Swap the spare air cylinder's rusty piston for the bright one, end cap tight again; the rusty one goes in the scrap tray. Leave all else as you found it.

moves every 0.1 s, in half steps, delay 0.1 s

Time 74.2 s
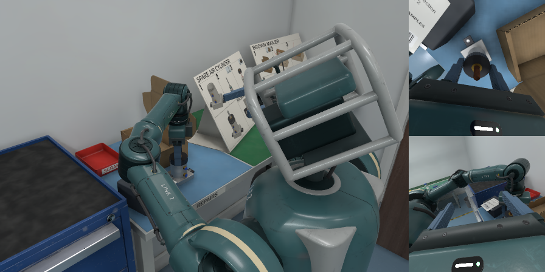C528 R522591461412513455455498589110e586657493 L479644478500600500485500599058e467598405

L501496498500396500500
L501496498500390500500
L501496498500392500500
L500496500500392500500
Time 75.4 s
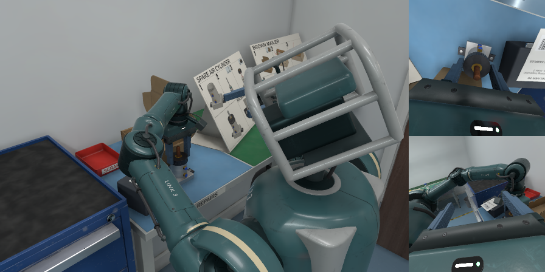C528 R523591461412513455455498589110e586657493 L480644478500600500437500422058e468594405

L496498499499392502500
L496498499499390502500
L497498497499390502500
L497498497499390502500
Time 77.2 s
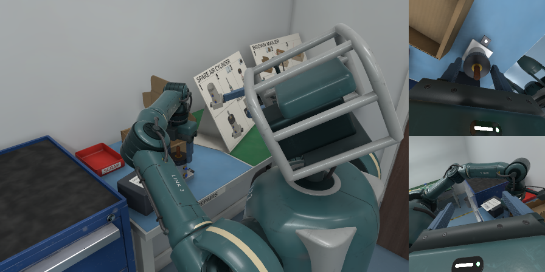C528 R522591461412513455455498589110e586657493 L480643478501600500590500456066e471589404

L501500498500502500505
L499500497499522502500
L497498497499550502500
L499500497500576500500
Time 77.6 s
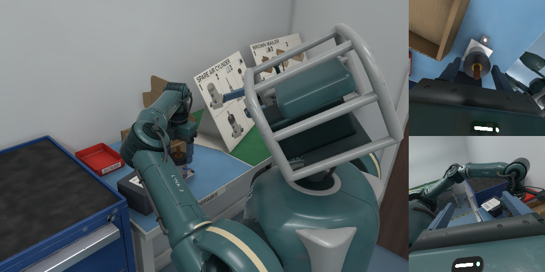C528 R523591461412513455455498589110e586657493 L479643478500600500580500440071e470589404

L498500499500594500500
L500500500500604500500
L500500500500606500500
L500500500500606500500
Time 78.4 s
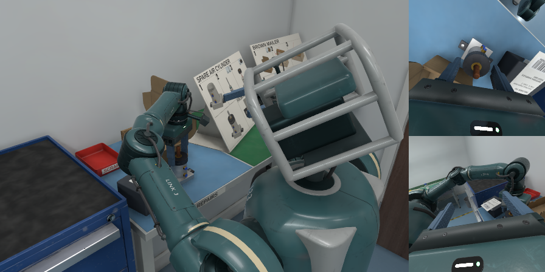C528 R523591461412513455455498589110e586657493 L479643478500600500440500420071e468594404

L500500500499606502500
L502500501499606502500
L502500501500606500500
L500502500498606499500
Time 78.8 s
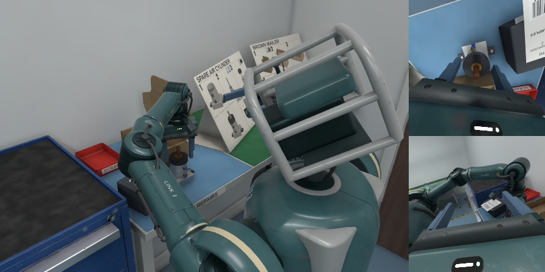C528 R523591461412513455455498589110e586657493 L479643478500600500401500488071e467596405

L500502500500606500500
L500500500500608500500
L497498501500606500500
L500500500498606499500
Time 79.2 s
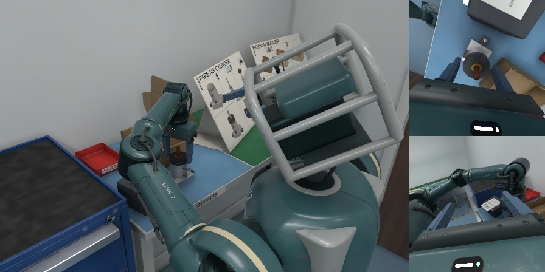C528 R523591461412513455455498589110e586657493 L479644478500600500417500555071e467597405

L502502501500606500500
L502500501500606500500
L500500500500608500500
L500500500500606500500
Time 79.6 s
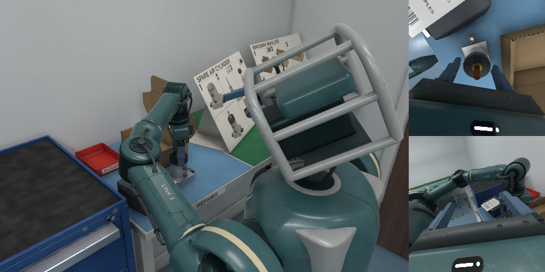C528 R523591461412513455455498589110e586657493 L479644478500600500493500600071e467599405

L500500500500606500500
L500500500500606500500
L500500500499604502500
L499500502499592502500
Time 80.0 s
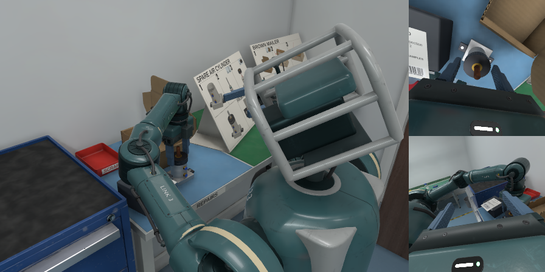C528 R522591461412513455455498589110e586657493 L479644478500600500567500575071e466600405

L502500501498574499500
L500502500498544499500
L500500500500516500500
L500500500
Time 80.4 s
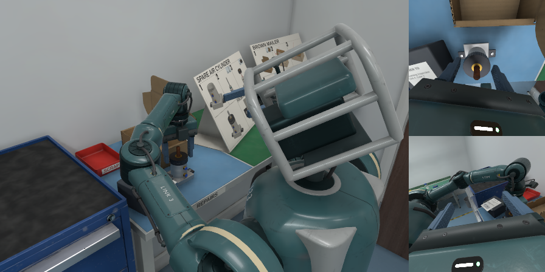C528 R522591461412513455455498589110e586657493 L479644478500600500589500546071e467600406

L498500499500500500460
L498500499500500500460
L500500500500498500460
L500500500500498500460
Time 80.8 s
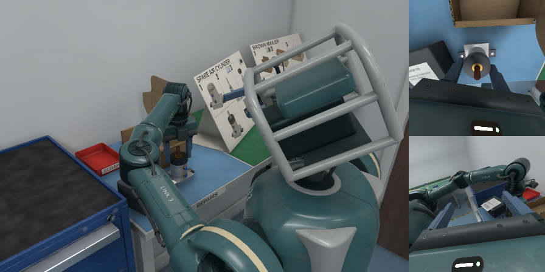C528 R523591461412513455455498589110e586657493 L479644478500600500589500546058e466600405

L500500500500498500490
L500498500500478500490
L500498500500452500490
L500496500500424500500
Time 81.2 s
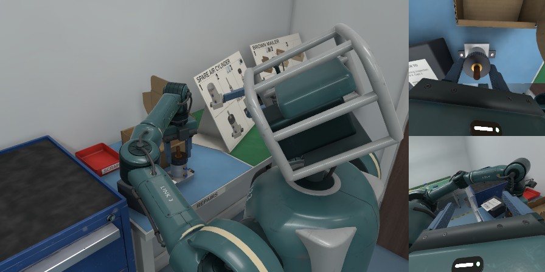C528 R522591461412513455455498589110e586657493 L479644478500600500579500561057e467600406

L500496500500406500500
L500496500500396500500
L500496500502394501500
L500496500502394501500e501486498
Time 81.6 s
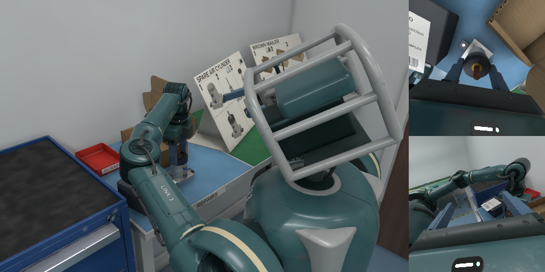C528 R522591461412513455455498589110e586657493 L479644478500600500515500599057e467599405

L500496500500392500500
L500496500500394500500
L500496500500394500500
L500496500500394500500
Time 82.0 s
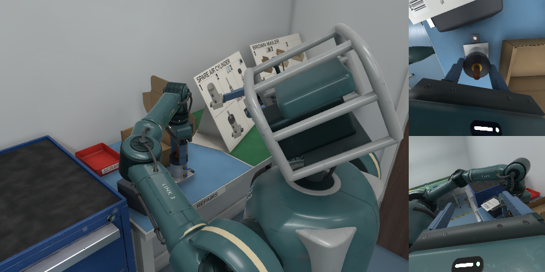C528 R522591461412513455455498589110e586657493 L479644478500600500439500580057e467597405

L500496500500392500500
L500496500500394500500
L499496502502394501500
L499496502502394501500
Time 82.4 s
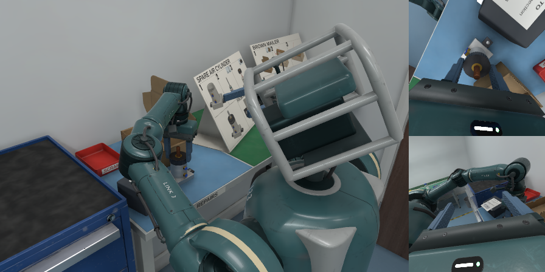C528 R522591461412513455455498589110e586657493 L479644478500600500402500521057e467597405

L499498502500392500500
L497498501500394500500
L497498501501394503500
L498498499501394503500
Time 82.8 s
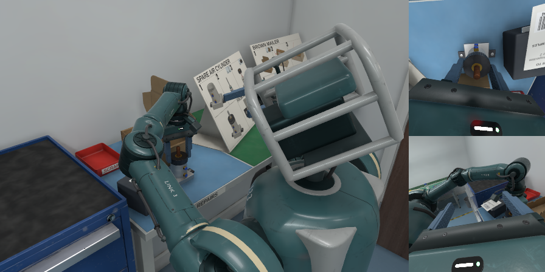C528 R523591461412513455455498589110e586657493 L479643478500600500424500435057e468595405

L498498499500392500500
L498498499500394500500
L498498499499394502500
L498498499500394500500e507484499
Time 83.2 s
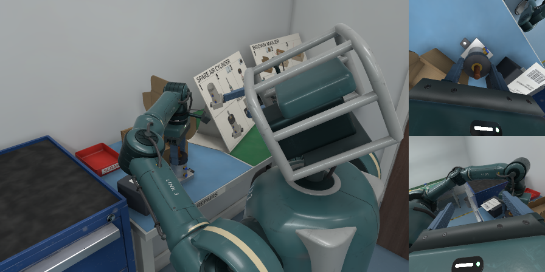C528 R523591461412513455455498589110e586657493 L479643478500600500495500400057e468593404

L498498499500394500500
L498498499499394502500
L498498499499394502500
L498498499500408500500
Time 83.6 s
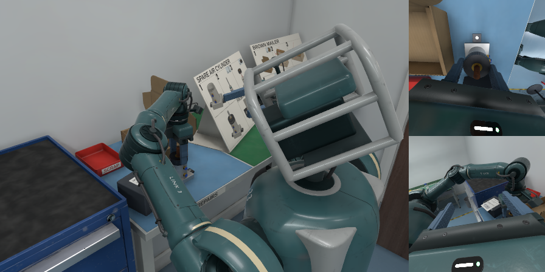C528 R523591461412513455455498589110e586657493 L479643478500600500568500427057e470590404

L498498499500428500500
L498498499500456500500
L498498499500482500500
hold
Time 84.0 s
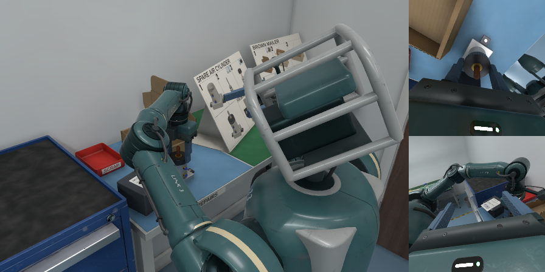C528 R523591461412513455455498589110e586657493 L479643478500600500590500456057e470589404

hold
L500500500
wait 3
L500500500500500500510
L500500500500500500509
hold
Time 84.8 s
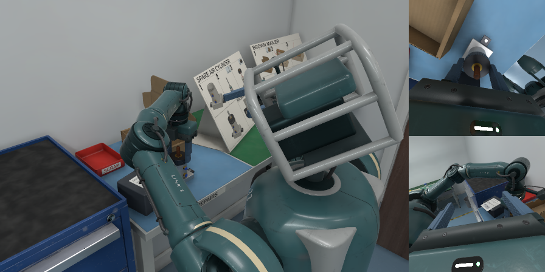C528 R523591461412513455455498589110e586657493 L479643478500600500590500456061e470589404

hold
L500500500500508500505
L500500500500530500500
L498500499500556500500
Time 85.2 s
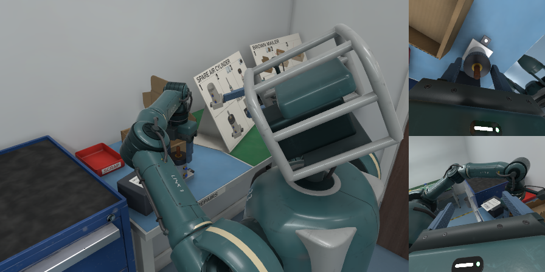C528 R523591461412513455455498589110e586657493 L479643478500600500587500451071e470589404

L500498500500582500500
L500500500500600500500
L500500500499604502500
L500500500500606500500
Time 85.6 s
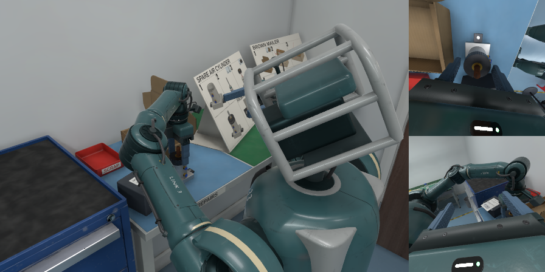C528 R523591461412513455455498589110e586657493 L479643478500600500540500408071e469591404

L500500500498606499500
L498500499500608500500
L502500501500606500500
L500500500500606500500
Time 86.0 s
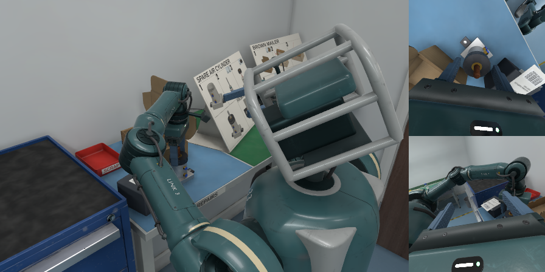C528 R523591461412513455455498589110e586657493 L479643478500600500461500408071e468594404

L500500500500606500500
L500500500500606500500
L500500500500606500500
L500500500500606500500
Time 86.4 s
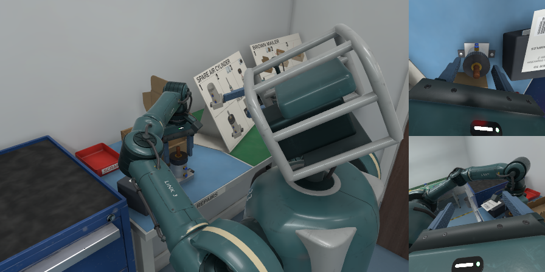C528 R522591461412513455455498589110e586657493 L479643478500600500411500455071e468595405

L500500500500606500500
L500502500500608500500
L500502500500606500500
L500500500500606500500
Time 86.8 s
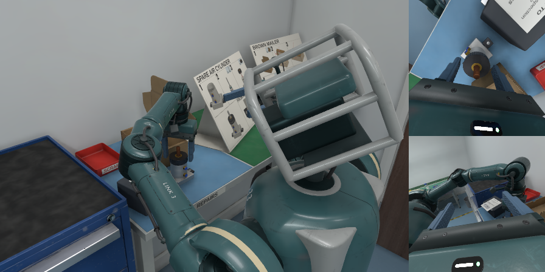C528 R523591461412513455455498589110e586657493 L479643478500600500410500543071e467597405

L500500500500606500500
L499500502500606500500
L500500500499608502500
L502500501499606502500
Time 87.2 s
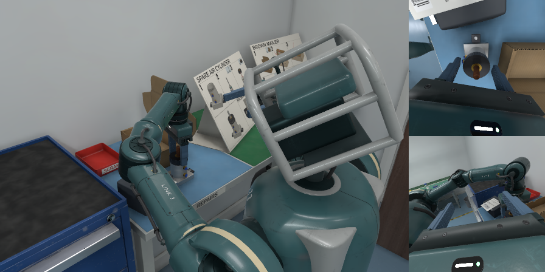C528 R522591461412513455455498589110e586657493 L479643478500600500469500595071e467599405

L500500500500606500500
L500500500498608499500
L500500500498606499500
L502500501500602500500
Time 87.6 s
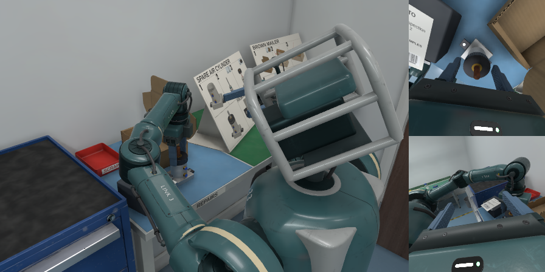C528 R522591461412513455455498589110e586657493 L479643478500600500547500588071e467600406

L500500500500588500500
L498500499500564500500
L500500500500536500500
hold
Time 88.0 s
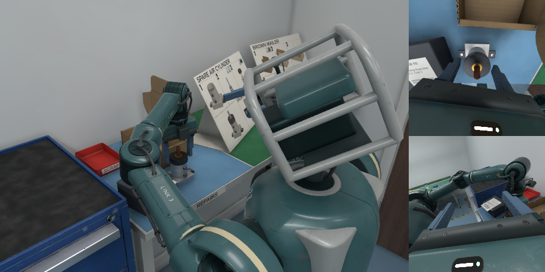C528 R523591461412513455455498589110e586657493 L479643478500600500588500548071e466600405

hold
L500500500500498500460
L500500500500500500460
L500500500500500500460
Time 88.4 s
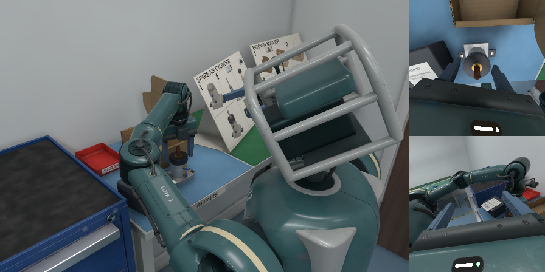C528 R523591461412513455455498589110e586657493 L479643478500600500589500546066e467600405

L500500500500500500460
L500500500500500500490
L500500500500500500490
L500500500500494500490
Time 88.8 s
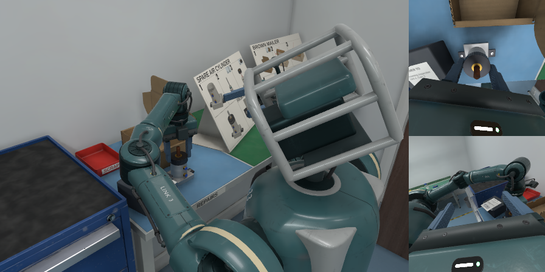C528 R523591461412513455455498589110e586657493 L479643478500600500589500546057e467600406

L500500500500470500500
L498498499500442500500
L500498500500418500500
L500498500500402500500
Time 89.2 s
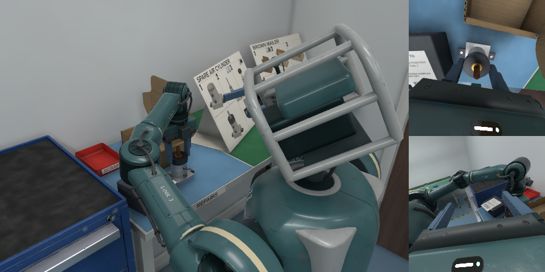C528 R523591461412513455455498589110e586657493 L479643478500600500564500577057e467600405

L500498500500394500500
L500498500500394500500
L500498500500394500500e504484500
L500498500500392500500
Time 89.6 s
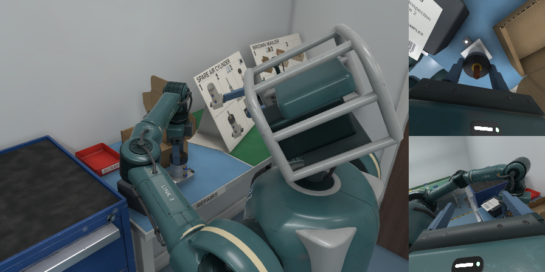C528 R522591461412513455455498589110e586657493 L479643478500600500500500600057e467599405

L500498500500392500500
L500498500500392500500
L499498502500394500500
L499498502500394500500
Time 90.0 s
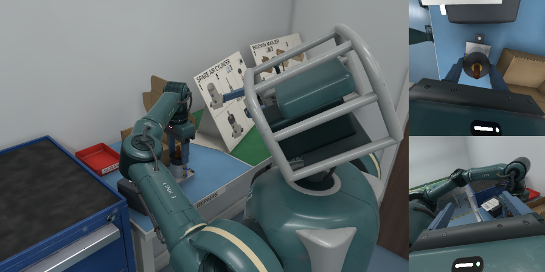C528 R523591461412513455455498589110e586657493 L479643478500600500420500560057e467597405

L499498502502394501500
L499498502502394501500
L499498502500394500500
L497498501500394500500
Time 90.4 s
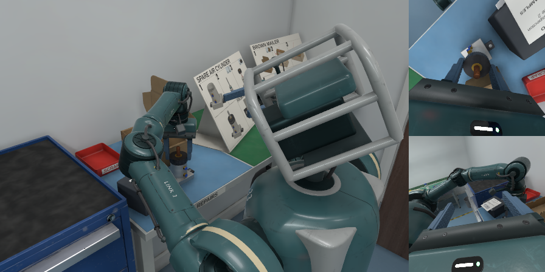C528 R523591461412513455455498589110e586657493 L479643478500600500401500485057e468595405

L497498501502392501500
L497498501501392503500
L497498501499394502500
L497498501499394502500
